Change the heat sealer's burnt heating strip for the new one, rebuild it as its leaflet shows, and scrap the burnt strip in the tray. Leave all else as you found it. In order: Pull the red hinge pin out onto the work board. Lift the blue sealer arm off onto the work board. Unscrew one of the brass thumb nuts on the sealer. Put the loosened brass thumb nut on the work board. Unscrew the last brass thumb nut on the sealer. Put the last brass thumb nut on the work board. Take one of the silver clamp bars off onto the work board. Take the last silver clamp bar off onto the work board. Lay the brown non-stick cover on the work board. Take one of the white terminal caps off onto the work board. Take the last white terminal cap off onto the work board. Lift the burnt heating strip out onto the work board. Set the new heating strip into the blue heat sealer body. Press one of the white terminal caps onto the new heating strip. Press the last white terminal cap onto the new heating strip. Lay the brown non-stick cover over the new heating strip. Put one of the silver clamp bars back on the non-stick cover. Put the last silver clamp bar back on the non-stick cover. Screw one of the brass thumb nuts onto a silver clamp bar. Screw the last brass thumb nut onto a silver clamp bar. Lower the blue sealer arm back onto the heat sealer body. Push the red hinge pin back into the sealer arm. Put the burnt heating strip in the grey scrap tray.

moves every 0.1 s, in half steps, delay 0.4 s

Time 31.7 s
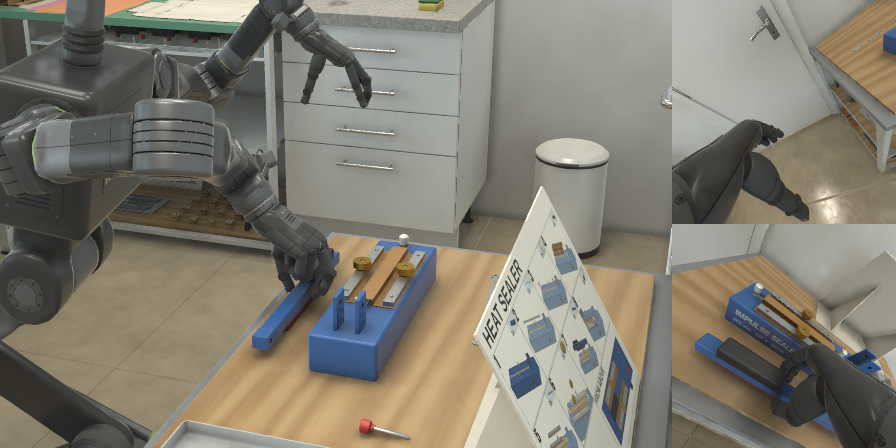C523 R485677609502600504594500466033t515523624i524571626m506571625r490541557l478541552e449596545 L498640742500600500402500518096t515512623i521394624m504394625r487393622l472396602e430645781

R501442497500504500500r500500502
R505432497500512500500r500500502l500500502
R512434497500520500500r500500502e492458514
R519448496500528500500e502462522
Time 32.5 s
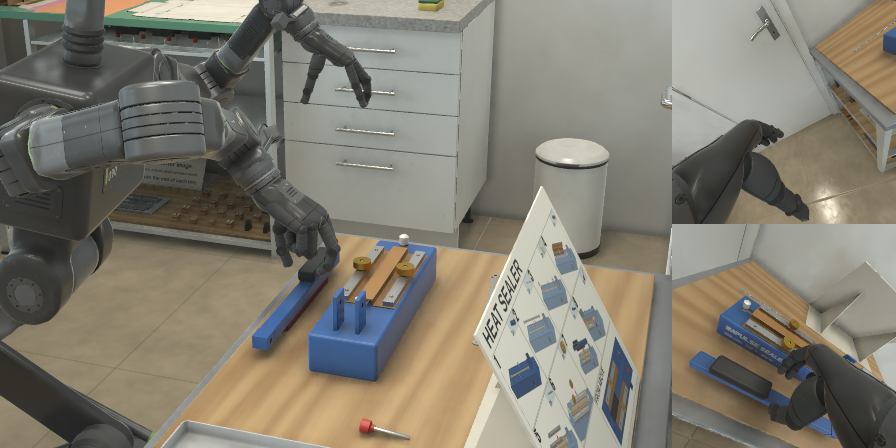C523 R487665609502600504592500460043t515518624i524576626m506576625r490540565l478539560e446589545 L498640741500600500402500518096t515512623i521394624m504394625r487393622l472396602e430645781

R528488493498542501500
R528494493498540501500
R524496493498534501500e519498533
R518498494498526501500
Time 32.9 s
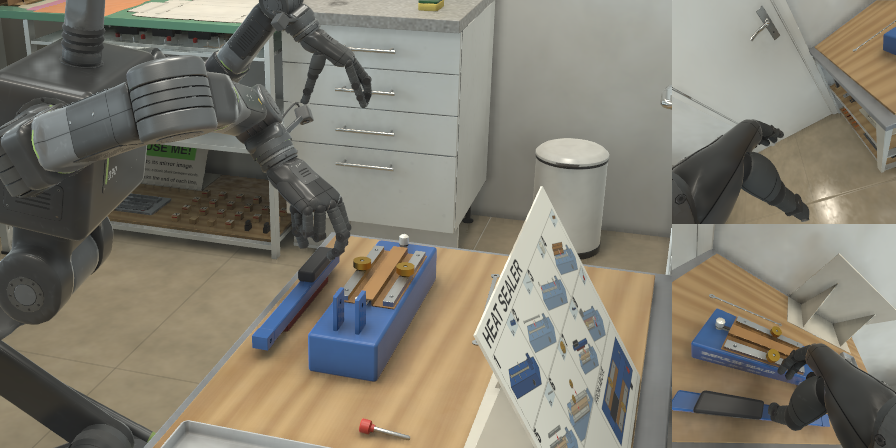C523 R492659608502600502578500437043t515518624i524576626m506576625r490540566l478539560e449585551 L498640742500600500402500518096t515512623i521394624m504394625r487393622l472396602e430645781

R514498496500520500500
R511498496500518500500
R510498497500516500500
R510498497500516500500
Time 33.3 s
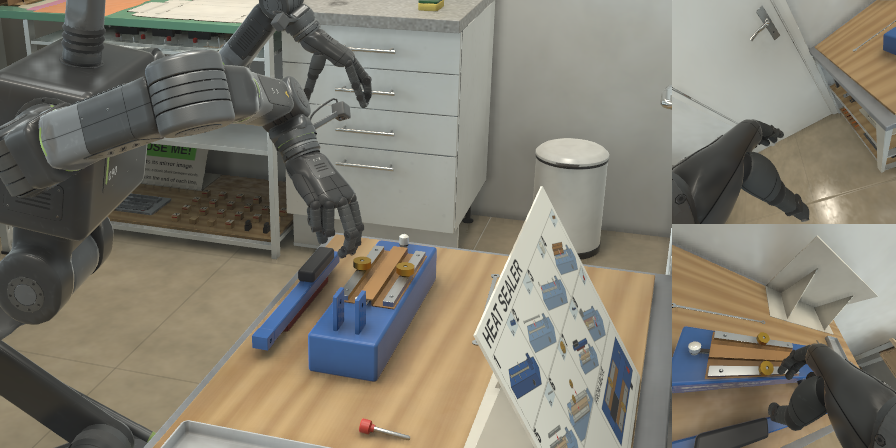C523 R498657607501600501559500419044t515518624i524576626m506576625r490540566l478539560e454585557 L498640742500600500402500518096t515512623i521394624m504394625r487393622l472396602e430645781

R511498496500518500500
R511498496500518500500
R512498497500518500500
R511498496500518500500
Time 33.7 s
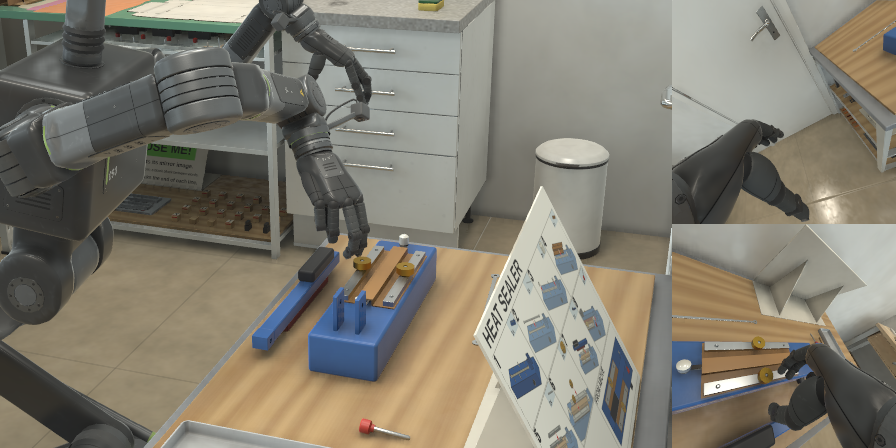C523 R501657606501600501548500412044t515518624i524576626m506576625r490540566l478539560e455586561 L498640741500600500402500518096t515512623i521394624m504394625r487393622l472396602e430645781

R511498496500518500500
R511498496500518500500
R510500497499518503500
R514498496500520500500
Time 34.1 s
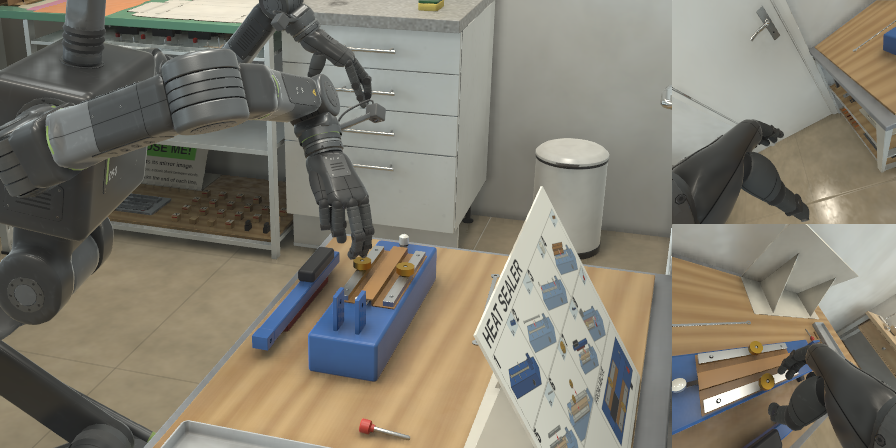C523 R503657606501600500537500407044t515518624i524576626m506576625r490540566l478539560e457587563 L498640742500600500402500518096t515512623i521394624m504394625r487393622l472396602e430645781

R511498496500516500500
R505498497500510500500
hold
hold
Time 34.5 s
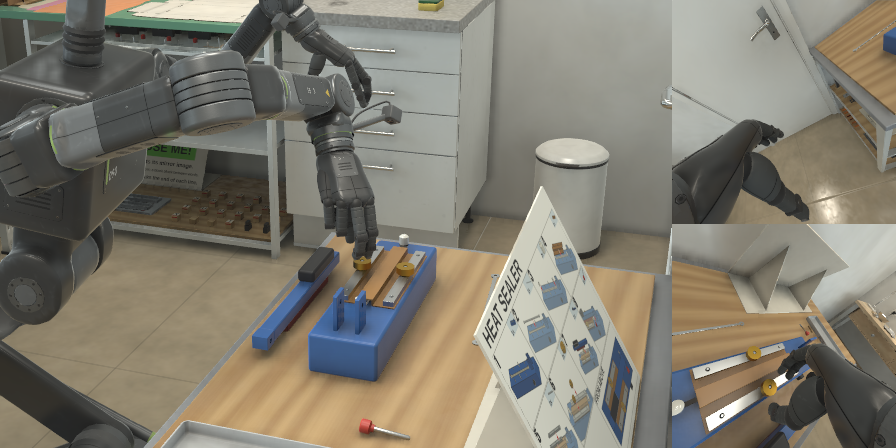C523 R506657606500600500526500403044t515518624i524576626m506576625r490540566l478539560e459588566 L498640741500600500402500518096t515512623i521394624m504394625r487393622l472396602e430645781

hold
hold
R499510498e502498508
R499522498e504506507
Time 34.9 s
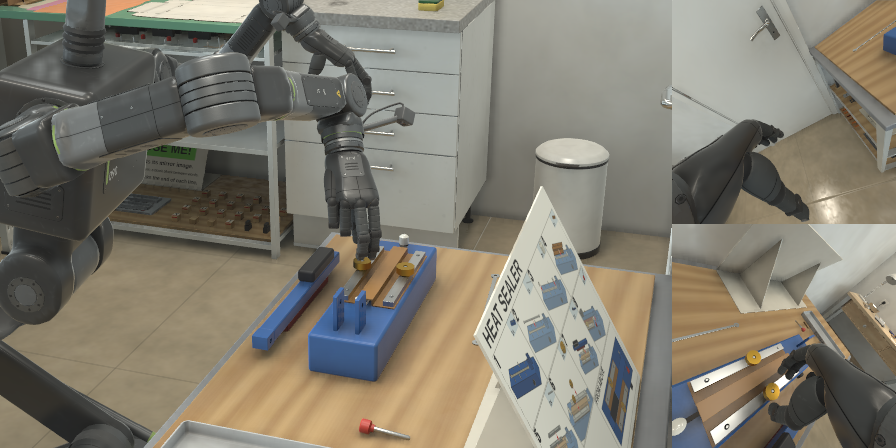C523 R508657605500600500518500402044t515518624i524576626m506576625r490540566l478539560e460589568 L498640741500600500402500518096t515512623i521394624m504394625r487393622l472396602e430645781

R497526499
R497526499t500502500i500497500m500497500
R499518498t500505500i500495500m500495500
R497514499i500495500
R496506498t500504500i500494500m500495500
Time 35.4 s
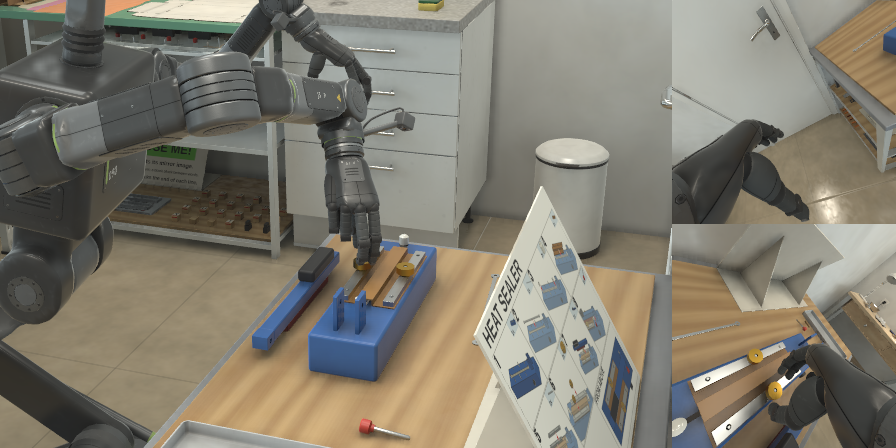C523 R508660605500600500518500402044t515518624i524576626m506576625r490540566l478539560e461589568 L498640742500600500402500518096t515512623i521394624m504394625r487393622l472396602e430645781

Rt500503500i500494500m500495500
Rt500503500i500494500m500495500
R499500498500496500500t500503500i500494500m500495500
R499498498500472500500t500504500i500494500m500495500
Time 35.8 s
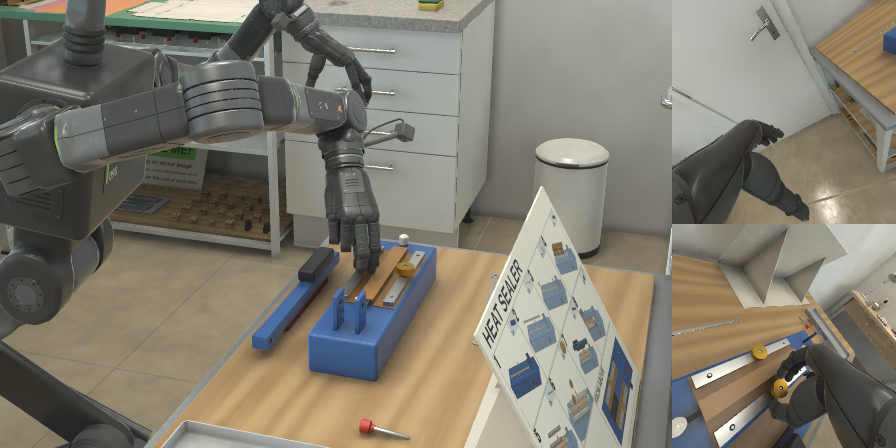C523 R508664605500600500518500402035t515522624i524571626m506571625r490540566l478539560e462591568 L498640742500600500402500518096t515512623i521394624m504394625r487393622l472396602e430645781

R497498499500444500500t500504500i500494500m500495500
R497496499502418499500t500504500i500499499m501500500e471484450
R497498499502402499500t500504499i499496499m500498499l501500499
R498498501502396499500t500513496i498492497m500495497r500501498l501500498e454492425
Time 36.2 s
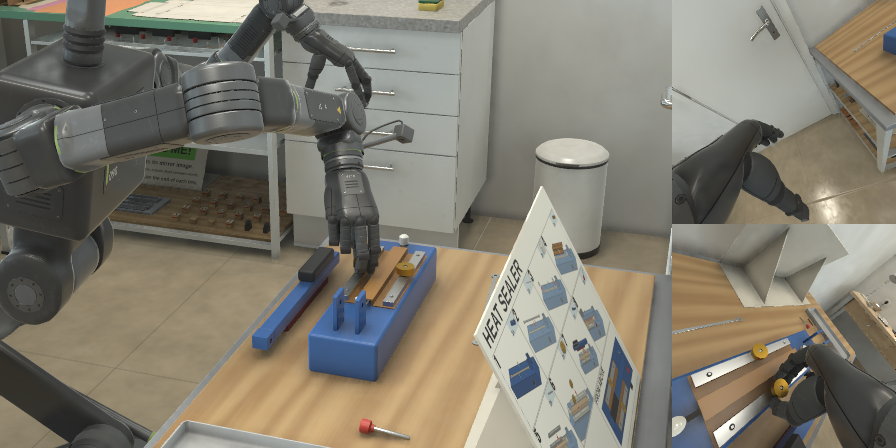C523 R508664605500600500520500402025t515525624i524565626m506565625r490540566l478539560e462592568 L498640742500600500402500518096t515512623i521394624m504394625r487393622l472396602e430645781

R497498499500396500500t501515496i498489497m499493497r500500497l501500497
R497498499500394500500i498488496m499493497e442506418
R497498499500394500500t501516495i498487496m499492497r500500497l501500497
R496498500502392499500t502519494i498486496r500500497e441520428
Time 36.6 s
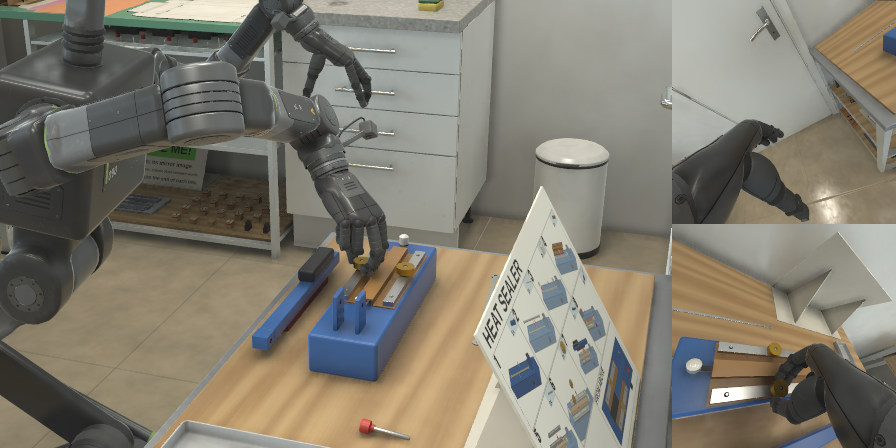C523 R508664605500600500569500427021t516527624i524564626m507563625r490540566l479539560e456589559 L498640741500600500402500518096t515512623i521394624m504394625r487393622l472396602e430645781

R496498500502394499500t502520494m500492497l501500498
R497498499502404499500i498486495r500500497l500500498e459504462
R497498499503418501500t502519494i498485495l500500498
R497498499501426502500
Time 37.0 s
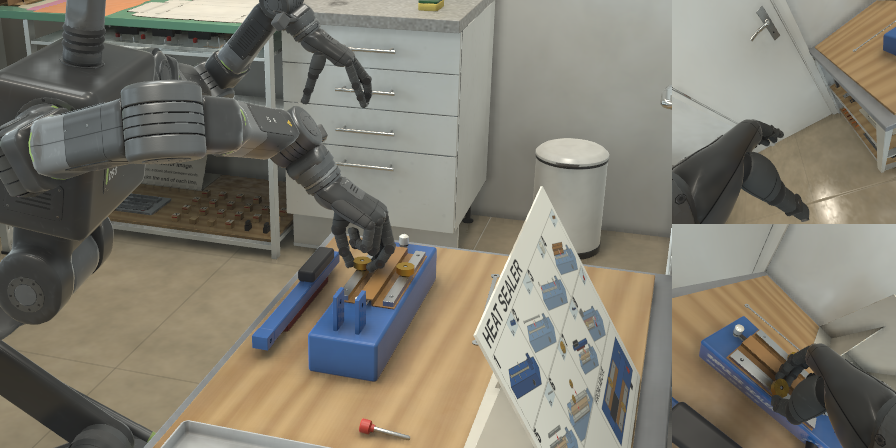C523 R508664605500600499599500488019t515529624i523563626m506562624r490540562l479539556e446590544 L499640741500600500402500518096t515512623i521394624m504394625r487393622l472396602e430645781

R497498499501428502500r500501498l500501498
R496498500502432499500t502514496i499489497m500493498
R495496499505454497500t501505499i500496499m500498499r499500500l501500500
R495496499508480493500t500499500i500501500m500501500r500499501l500499501
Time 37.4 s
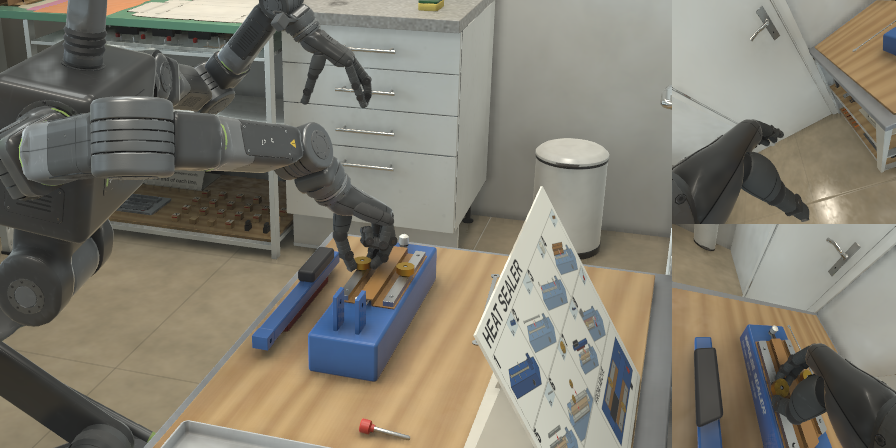C523 R508664605500600500588500548019t514529624i523563626m506562625r490540559l479539554e439592536 L498640741500600500402500518096t515512623i521394624m504394625r487393622l472396602e430645781

R494496497513496490500i499502500m500501500e481512483
R495496499513500487500t500499500i499502500m500502500
R501492502515500486500t501498500i500502500m500502500
R509490507516500488500t501495500i500507500m500506500r500500501l501500501
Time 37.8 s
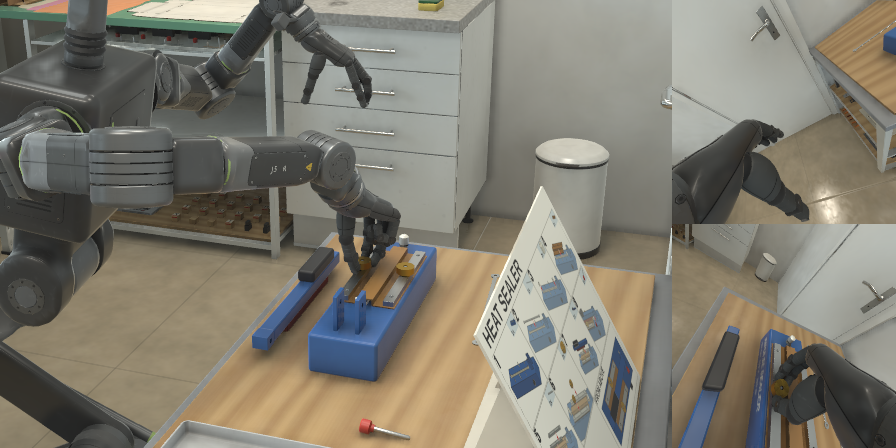C523 R508664605501600502564498577020t514528624i524564626m506563625r490540558l479540553e438600533 L499640741500600500402500518096t515512623i521394624m504394625r487393622l472396602e430645781

R526490505513500490500t502489500i500511500m500511500r500500504l500500503
R541494506t502490499i500509499r500500503
R544498516t501493499l500500502
R535498528r500500502l501500502
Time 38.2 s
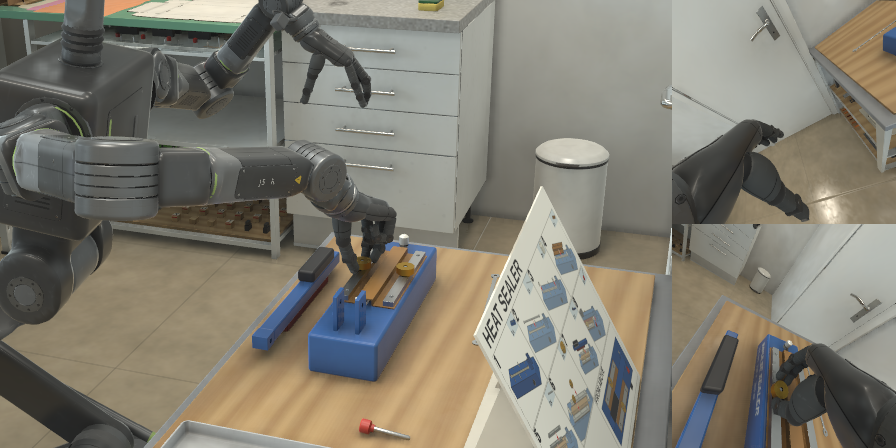C523 R508663606509599511563486577027t514524624i523566626m506566625r490539559l478539553e434602530 L498640741500600500402500518096t515512623i521394624m504394625r487393622l472396602e430645781

R513498539t500504500
R490498543t501507500r500500502
R467498535t504509501r500500502l500500502e502474508
R453498523t510510501
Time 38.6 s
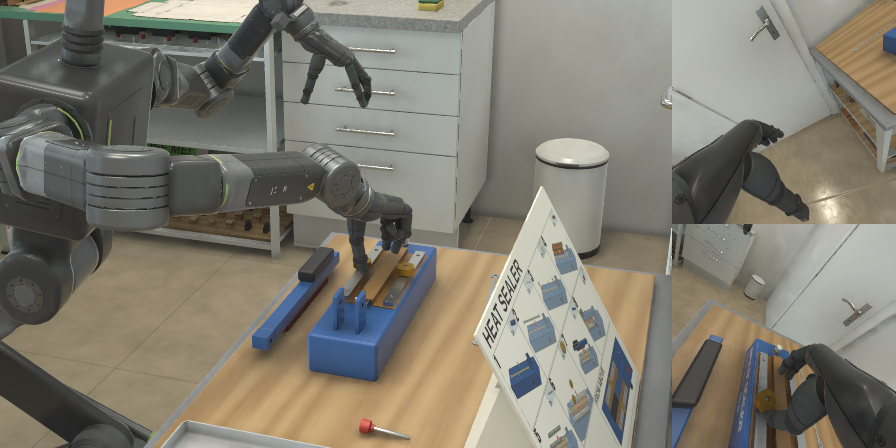C523 R515663608512598515562481576053t515508624i523576625m506576625r490539562l478539556e437606531 L498640741500600500402500518096t515512623i521394624m504394625r487393622l472396602e430645781

R449500500t516506502r500501501
R457504474t515497502r500501501
R481504456t508494501
R503500454t501495501
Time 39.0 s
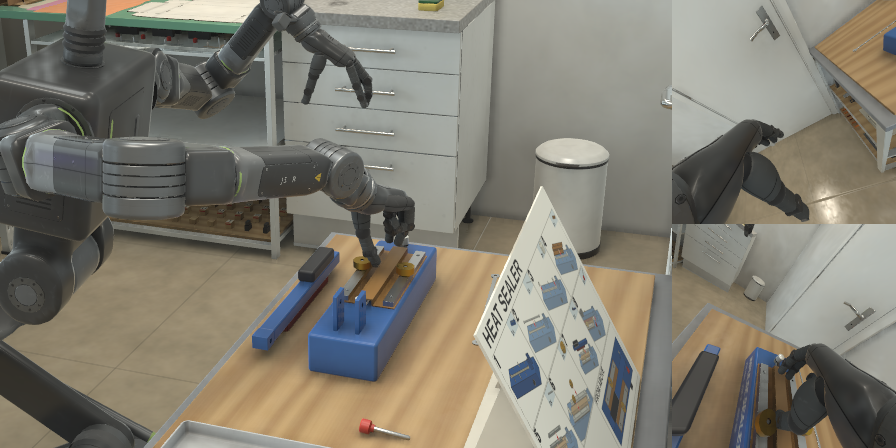C523 R515662614513598515562480576043t504518622i523576625m506576625r490539565l479539558e441604534 L499640741500600500402500518096t515512623i521394624m504394625r487393622l472396602e430645781

R525498467t496496500
R536498483t492497500
R541498503t491500500
R538498524500500500500t490505499e534494526
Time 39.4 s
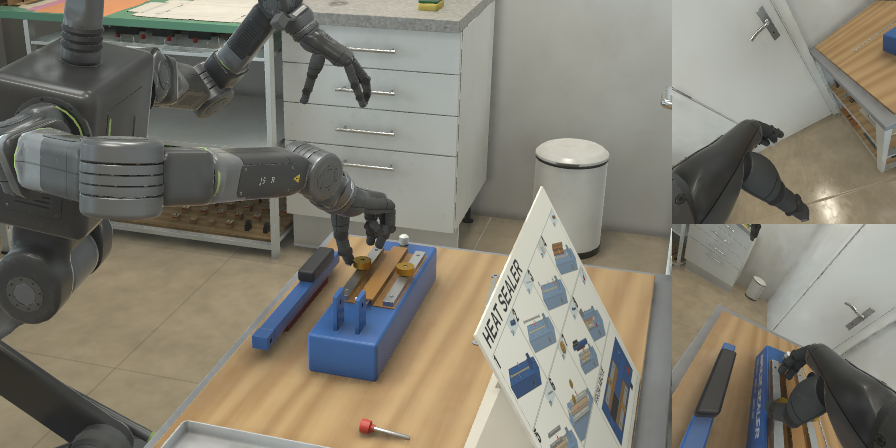C523 R509662610513598515562481576042t522519624i523576625m506576625r490540566l479539559e436603531 L498640741500600500402500518096t515512623i521394624m504394625r487393622l472396602e430645781

R517498541t494508499e533484529
R494496545t498509499e519476521
R470496536t502508500
R454496520t506506501
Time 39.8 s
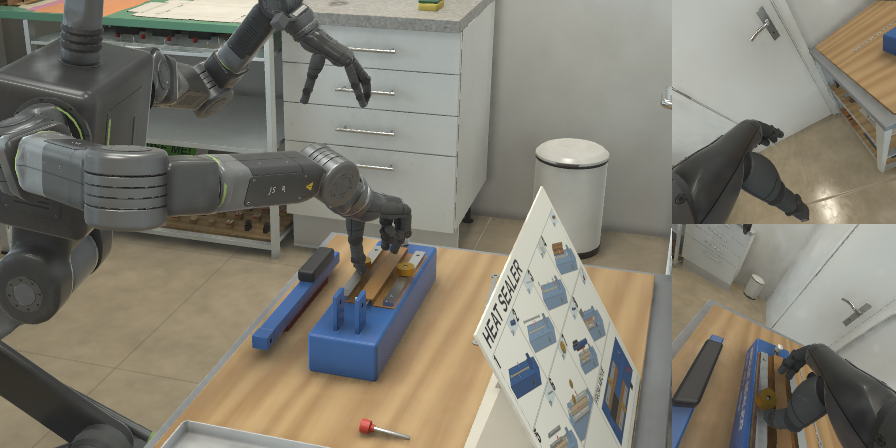C523 R515662608512598515563481576052t515509625i523576625m506576625r490540566l479539559e437606531 L498640741500600500402500518096t515512623i521394624m504394625r487393622l472396602e430645781

R451500496t508501501
R459502473t509495501
R480502458t507491501
R500502453t502488502
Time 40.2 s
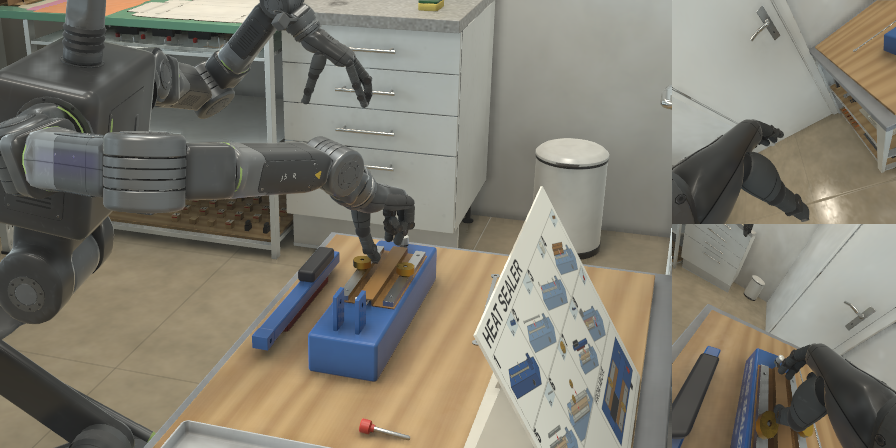C523 R515662615512598515562481576040t507522623i523576625m506576625r490540566l479539559e441602535 L499640742500600500402500518096t515512623i521394624m504394625r487393622l472396602e430645781

R524502462t498487502
R539502479t493489501
R543500502t491495500
R536498525t491501499e534496526
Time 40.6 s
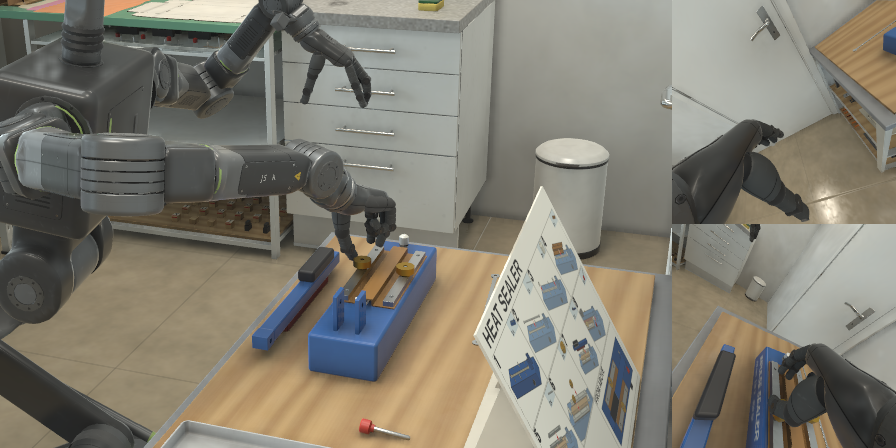C523 R509662611512598515562481576037t521525623i523576625m506576625r490540566l479539559e436602531 L498640742500600500402500518096t515512623i521394624m504394625r487393622l472396602e430645781

R514498540t494505500e530484527
R493498544t497509500e519476521
R470496536t502510500
R459496524t509511501
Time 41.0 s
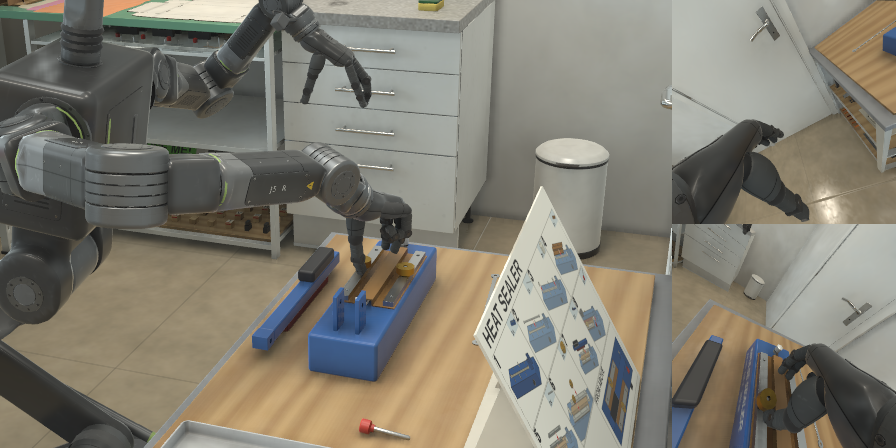C523 R515662608512598515563481575055t516507625i523576625m506576625r490540566l479539559e437605531 L498640741500600500402500518096t515512623i521394624m504394625r487393622l472396602e430645781

R463498515t515508501
R474502506t516500502
Rt513494501
Rt504496501
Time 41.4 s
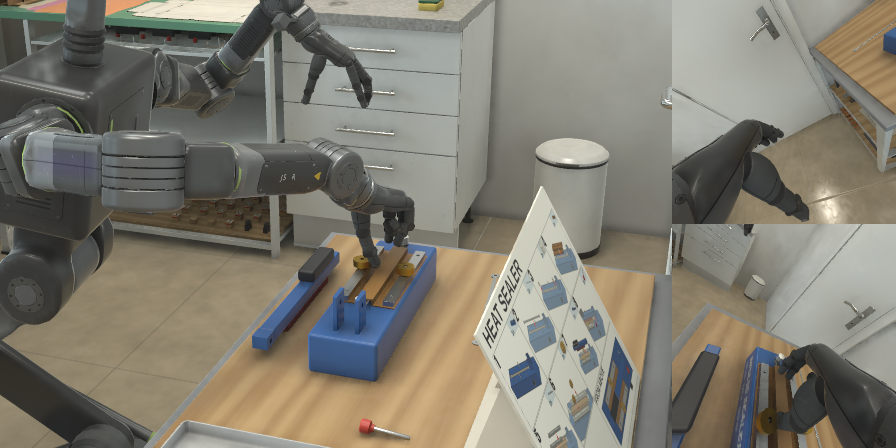C523 R515662614513598515562481576046t500516622i523576625m506576625r490540566l479539559e441602535 L499640741500600500402500518096t515512623i521394624m504394625r487393622l472396602e430645781

Rt499497500
Rt496498500
R496498498t496499500
R486498485t496499500
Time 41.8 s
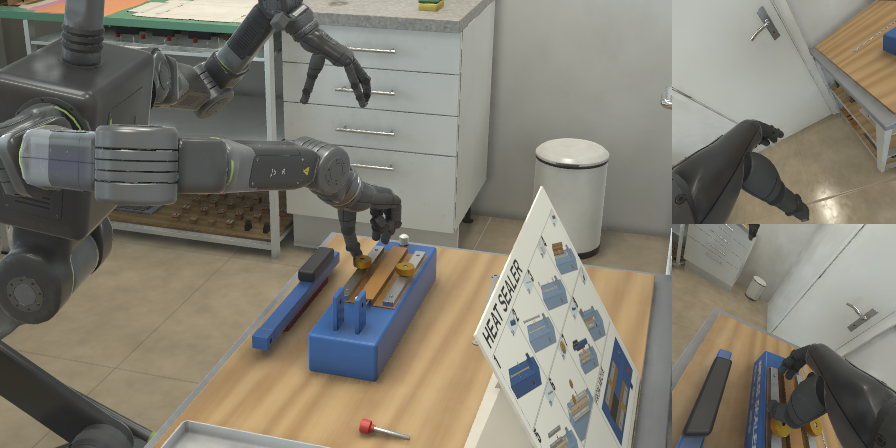C523 R511662616512598515562481576042t519520624i523576625m506576625r490540566l479539559e440600534 L498640742500600500402500518096t515512623i521394624m504394625r487393622l472396602e430645781

R480498470t496499500
R486498457t496497500
R503498454t495495500
R524498462t493494500
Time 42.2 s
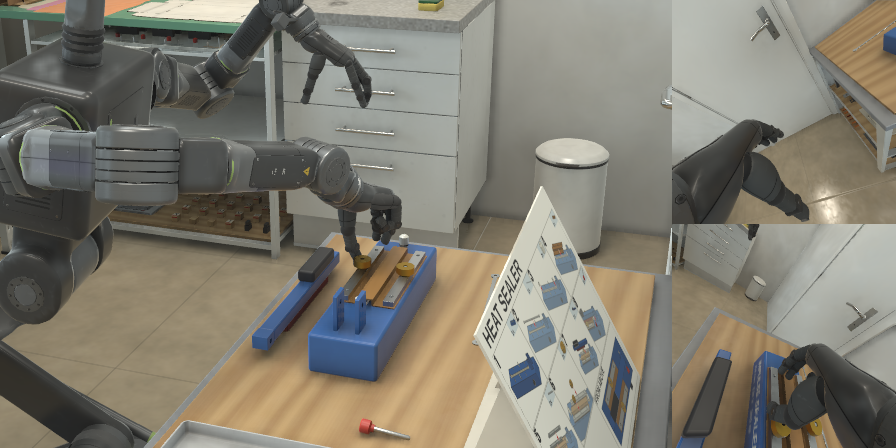C523 R511662616512598515563481576043t517519624i523576625m506576625r490540566l479539559e440600534 L498640742500600500402500518096t515512623i521394624m504394625r487393622l472396602e430645781

R541498478
R544498504t491501499
R534498526t495504499e535494528
R512498540t501504500
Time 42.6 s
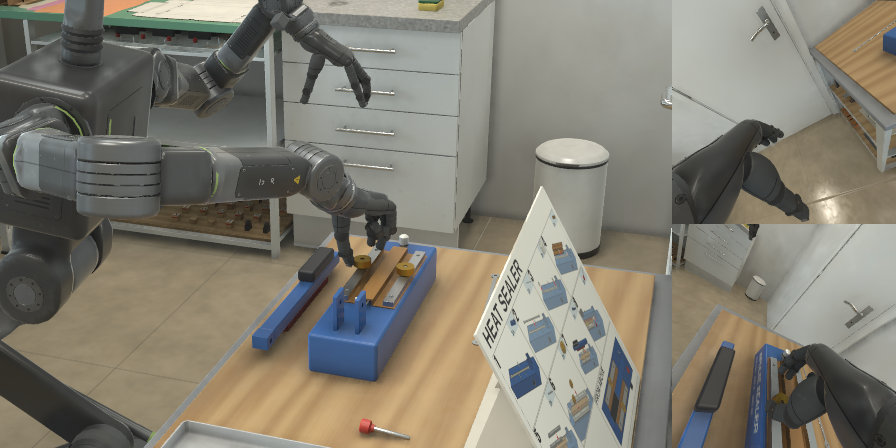C523 R509662609512598515563481575045t520516625i523576625m506576625r490540566l479539559e435602530 L498640741500600500402500518096t515512623i521394624m504394625r487393622l472396602e430645781

R491496540t504503500
R469496530t506503501
R456498516t509501501
R452500493t510498501
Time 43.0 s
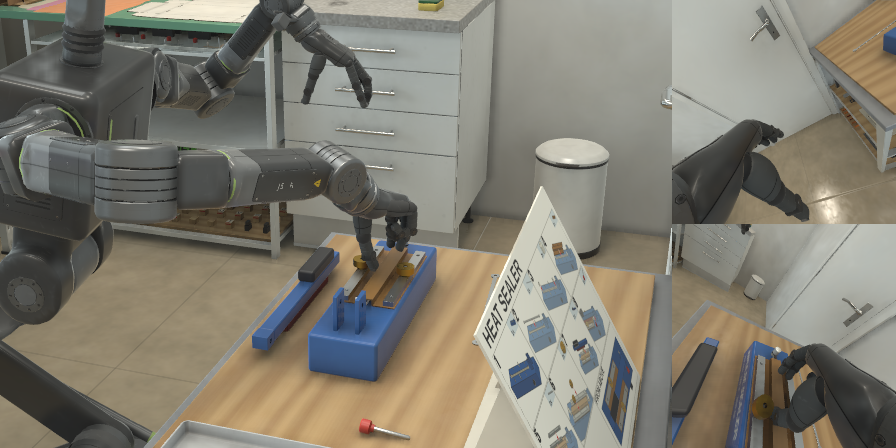C523 R517662610511598515563481576047t510515624i523576625m506576625r490540566l479539559e439604533 L499640741500600500402500518096t515512623i521394624m504394625r487393622l472396602e430645781

R460504472t508494501
R481502456t505492501
R502502452t500492501
R524498465t498495500e497512495
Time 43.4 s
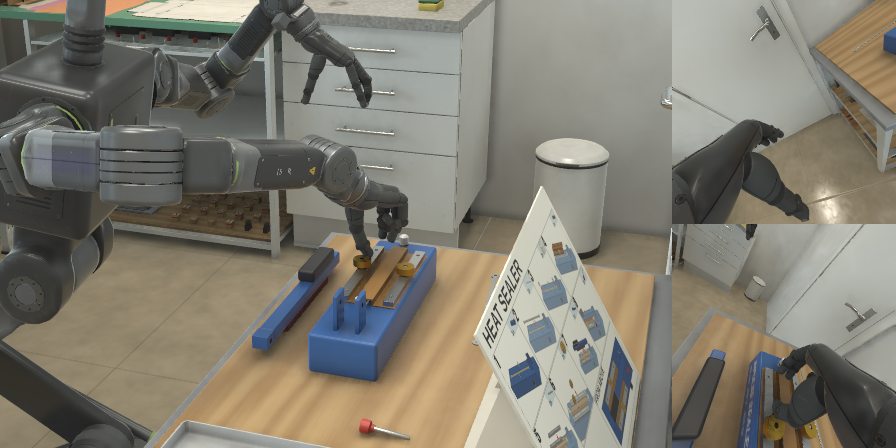C523 R512661616512598515562481576038t513523624i523576625m506576625r490540566l479539559e440600535 L499640742500600500402500518096t515512623i521394624m504394625r487393622l472396602e430645781

R538498482t495497500
R541496506t494500500
R534498526t494504500
R514498540t495509500
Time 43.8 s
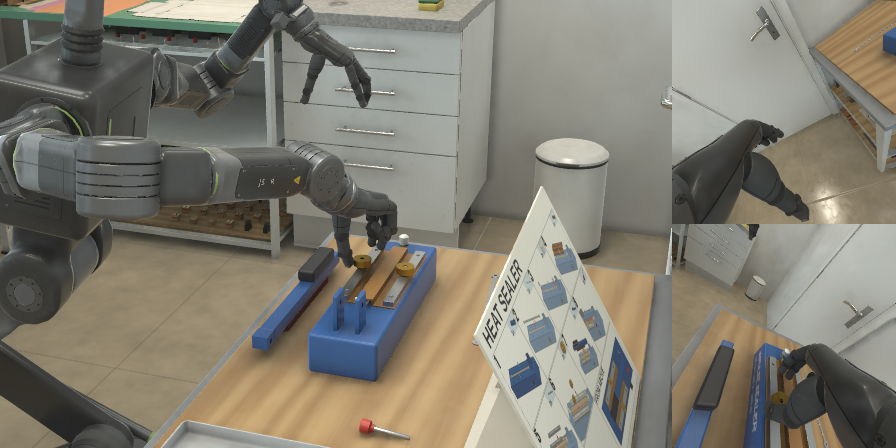C523 R510662608512598515563481576046t521515625i523576625m506576625r490540566l479539559e435602530 L498640741500600500402500518096t515512623i521394624m504394625r487393622l472396602e430645781

R494498545t499511500
R470496536t503511500e502476508
R454498520t508509500e490474499
R450500497t510502500
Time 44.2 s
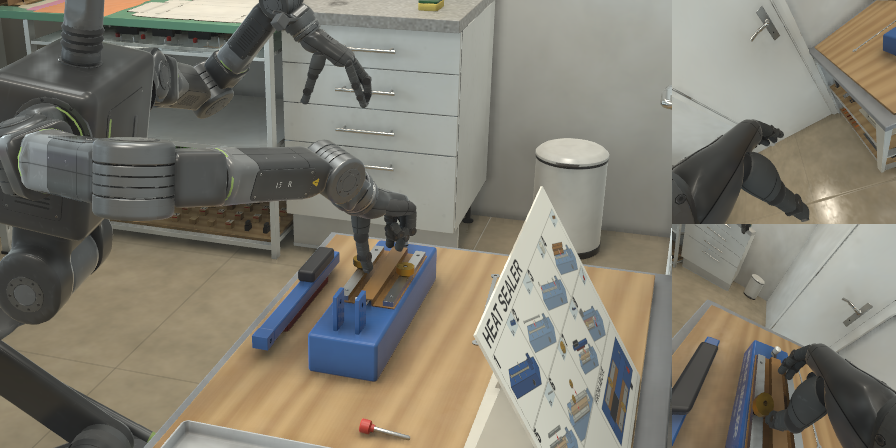C523 R517662609512598515563481576053t512508624i523576625m506576625r490540566l479539559e439603533 L499640741500600500402500518096t515512623i521394624m504394625r487393622l472396602e430645781

R459502473t509496501
R481502456t506493501
R503500454t502493501
R525500464t497492501
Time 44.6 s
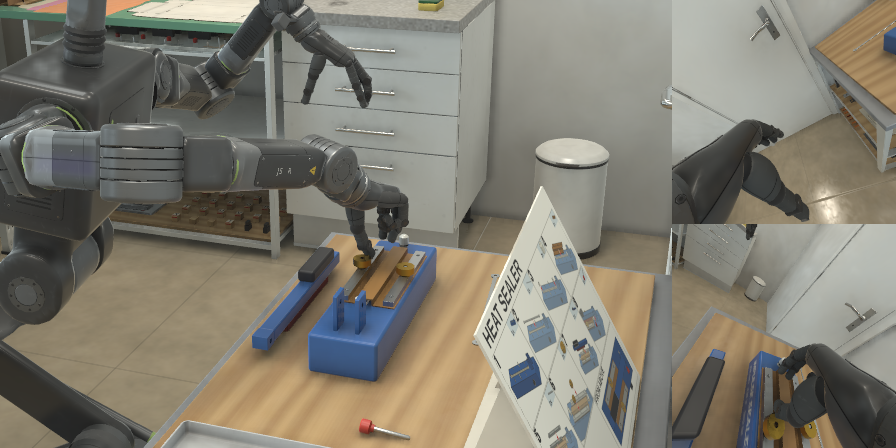C523 R512661615512598515562481576036t511525623i523576625m506576625r490540566l479539559e440600535 L498640742500600500402500518096t515512623i521394624m504394625r487393622l472396602e430645781

R538500482t494494500
R542500505t492499500
R534500526t494504500e535496528
R513498541t498506500
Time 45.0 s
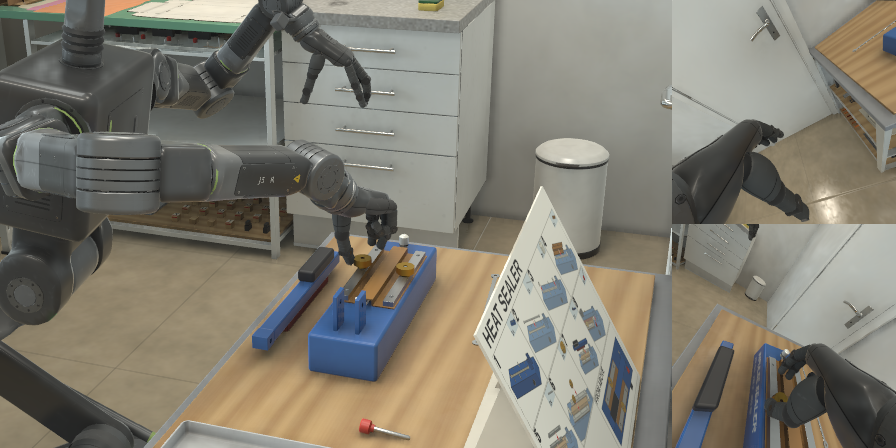C523 R509662609512598515563481576043t523518624i523576625m506576625r490540566l479539559e435601530 L498640741500600500402500518096t515512623i521394624m504394625r487393622l472396602e430645781

R490496543t500505500
R466498534t503505500
R456498516t505501500
R454500492t505498500
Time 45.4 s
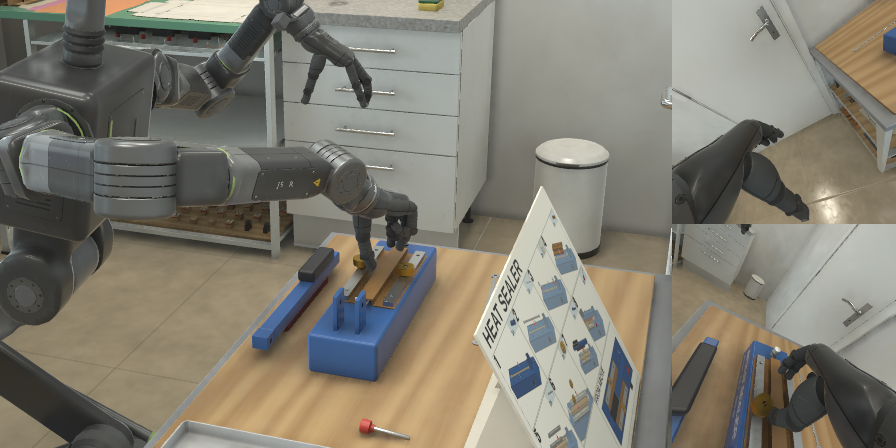C523 R517662610512598515562481576048t512513624i523576625m506576625r490540566l479539559e439603533 L499640741500600500402500518096t515512623i521394624m504394625r487393622l472396602e430645781

R463500473t504495500
R483502459t501494500
R504500456e480514482
R525498467t497496501e501514497
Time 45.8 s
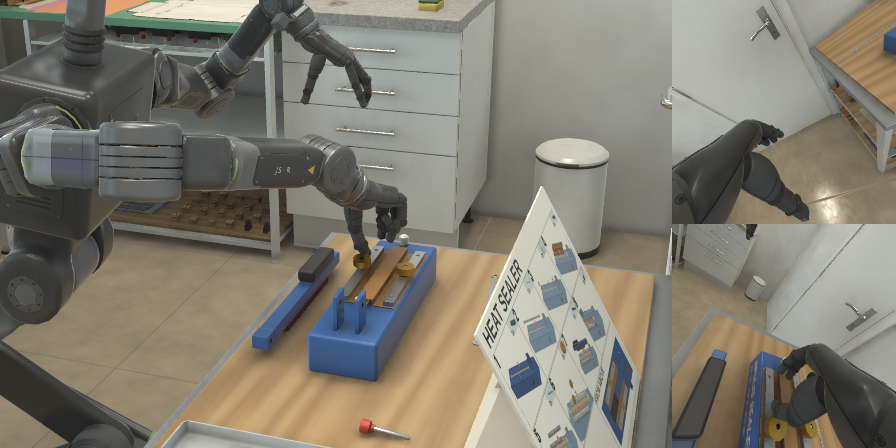C523 R512661615512598515562481576039t514523624i523576625m506576625r490540566l479539559e440599535 L498640742500600500402500518096t515512623i521394624m504394625r487393622l472396602e430645781

R538498482t495499500e517514509
R540498509t497502500e530510519
R531498526t498504500e535496528
R512498540t500505500e530488527
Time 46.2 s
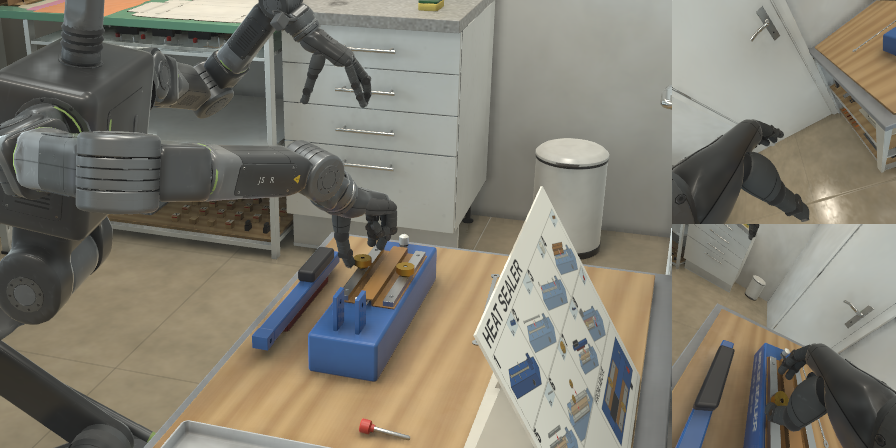C523 R509662608512598515563481576047t519515624i523576625m506576625r490540566l479539559e435601530 L498640741500600500402500518096t515512623i521394624m504394625r487393622l472396602e430645781

R490498543t502505500
R468498533t503503500
R456498516t506500501
R455498491
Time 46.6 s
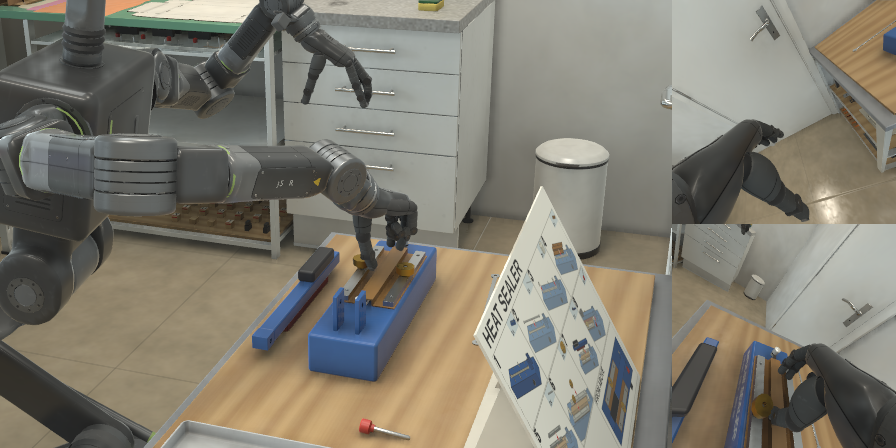C523 R517662610512598515562481576047t512515624i523576625m506576625r490540566l479539559e439602533 L499640741500600500402500518096t515512623i521394624m504394625r487393622l472396602e430645781

R462500471t503495501
R485500458t501495500
R501500455t499495500
R513500460t497496500e488514488
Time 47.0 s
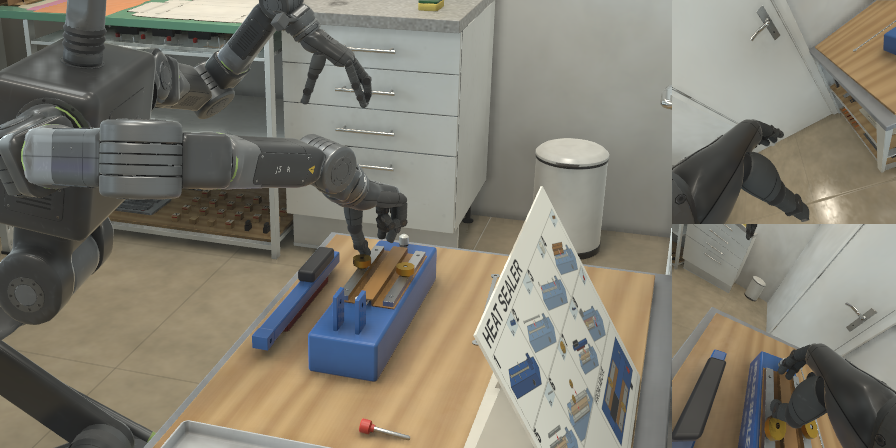C523 R512661616512598515562481576039t515522624i523576625m506576625r490540566l479539559e440599535 L498640742500600500402500518096t515512623i521394624m504394625r487393622l472396602e430645781

R512500470498500501500t496498500
R496504486487500510500t496500500
R482506497478500518500t498502500
R480504502481500516500
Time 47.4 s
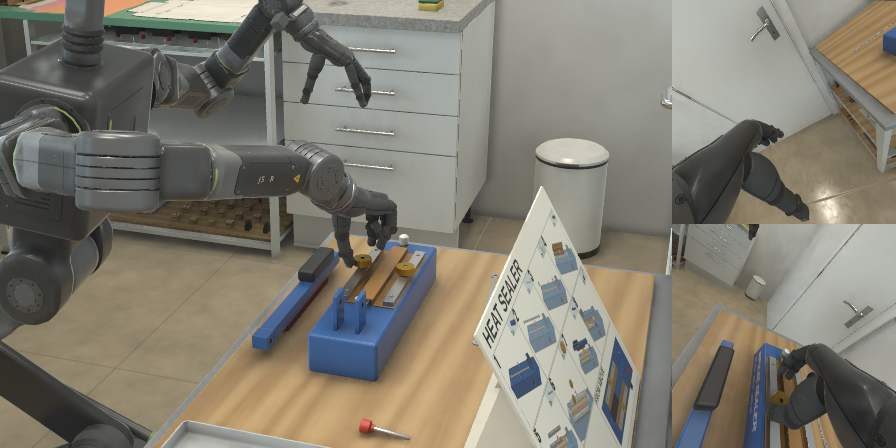C523 R509662608512598515563481576046t519516625i523576625m506576625r490540566l479539559e435601530 L498640741500600500402500518096t515512623i521394624m504394625r487393622l472396602e430645781

hold
hold
R498498497
hold
